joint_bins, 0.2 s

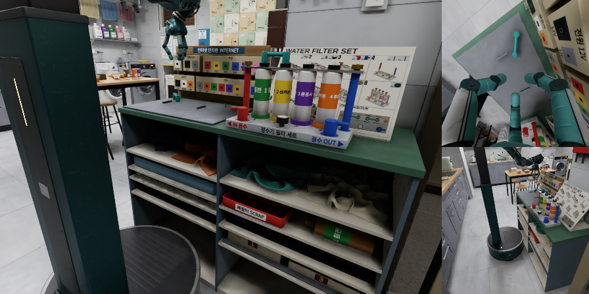R joints -16 35 65 41 -106 87, 518 196 980, 0 0 -100, 49 -87 0, 39, tips 0 -27 152, 24 14 153, -24 14 153. Torso joints 820. Base. Camera -370 -635 983, 79 51 -35, 55 -83 2

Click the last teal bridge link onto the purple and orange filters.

128 128 127 128 128 127 66 128 128 128 128 128 128 128 128 128 114 128 128 128
